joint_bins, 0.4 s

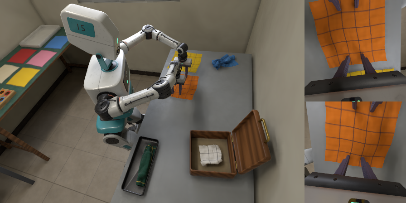R joints 98 -8 -112 72 105 -71 9, 442 92 23, 0 0 -100, 92 -39 0, 45. L joints 90 45 -100 88 91 -80 -69, 512 257 23, 0 0 -100, -92 39 0, 45. Torso joints 312. Base. Camera 380 -800 1052, -9 63 -77, 99 -3 -15

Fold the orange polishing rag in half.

124 126 125 126 126 132 128 90 124 127 127 126 126 132 127 90 128 128 128 128
